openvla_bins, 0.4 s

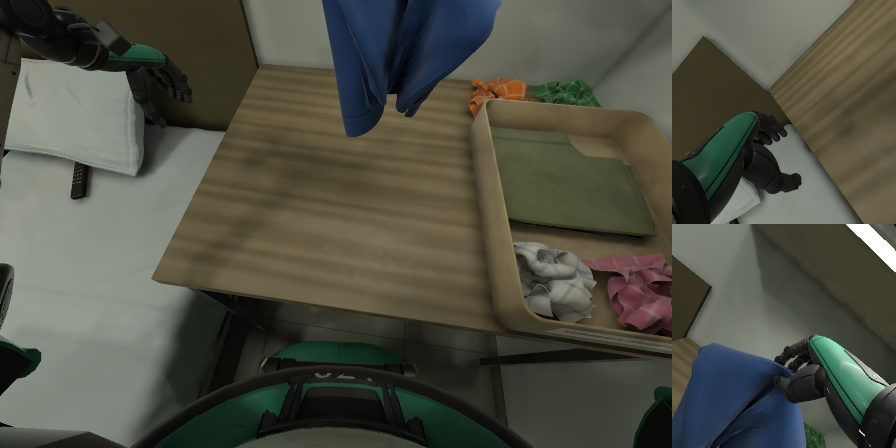R 105 -331 282, -1 -1 100, 0 -100 -1, 2, tips 20 41 123, 30 57 126, 3 58 126, -13 53 123, -27 53 110. L -312 -221 499, 0 50 87, -30 83 -48, 62, tips 15 -8 125, 21 -85 125, 4 -86 126, -12 -86 122, -27 -88 110. Base. Head 2 52. Camera 1253, -1 -49 -87

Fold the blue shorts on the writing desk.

133 133 142 95 131 136 1 128 128 128 128 128 128 128 128 128 128 128 128 128 128 128 128 128 128 128 128 128 166 128 128 128 128 128 128 128 128 128 128 128 128 128 128 128 128 128 128 128 128
